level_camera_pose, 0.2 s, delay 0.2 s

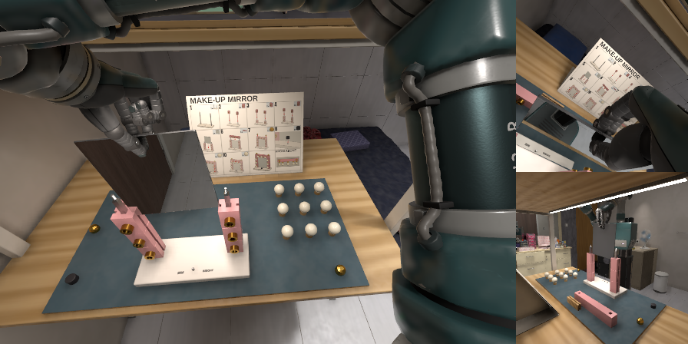R -182 199 261, 8 100 5, -3 -4 100, 0, tips 15 39 124, 24 52 126, 7 53 125, -10 43 56, -22 42 51. Base. Head -17 45. Camera 593, 0 71 71, 100 0 0
R455550315508600505497496600000t500500500i500500500m500500500r500500500l500500500 B500500500 E500500

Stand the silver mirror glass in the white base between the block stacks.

R456552315505600505497495600000t502518494i497489496m499491495r500499500l501499501
